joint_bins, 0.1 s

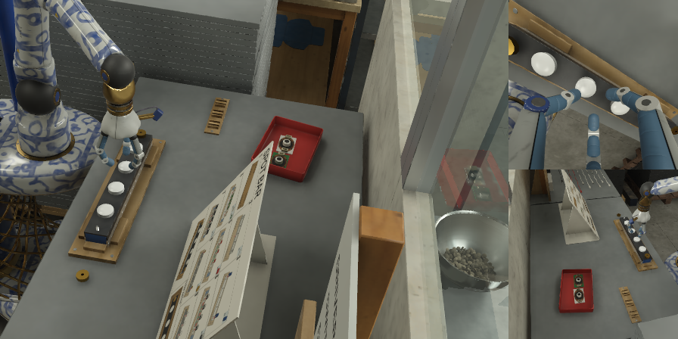R joints 93 -2 56 116 2 65 54, 334 -197 100, 0 1 -100, -3 -100 -1, 43, tips 0 -29 147, 26 15 146, -25 15 147. Torso joints 408. Base. Camera 653 -1353 1110, 0 76 -65, 99 8 10

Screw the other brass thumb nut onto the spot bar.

133 142 130 119 115 129 109 78 128 128 128 128 128 128 128 128 128 129 128 128 128
